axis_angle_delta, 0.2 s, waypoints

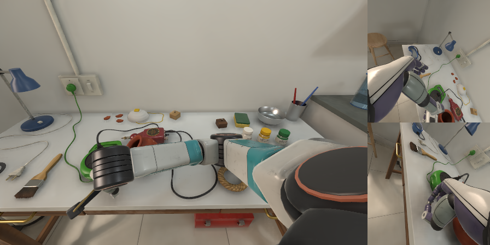R 473 -83 773, 1 -5 -100, 100 9 1, 0, tips 18 36 104, 19 57 104, 7 33 70, -8 29 64, -17 31 56. L 546 70 1144, 24 -80 -55, -75 -52 41, 93, tips 15 10 122, 21 -103 119, 4 -105 123, -13 -106 119, -28 -102 98. Camera 139 -63 1201, 57 -59 -57, -72 -70 0

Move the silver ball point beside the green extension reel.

right position: 0.0 0.0 -0.5; thumb: 0.0 0.5 -0.4; index: 0.1 -0.8 -0.5; middle: 0.0 0.0 0.0; ring: 0.0 0.0 -0.1; little: 0.1 0.0 0.0
left position: 0.0 0.0 0.0
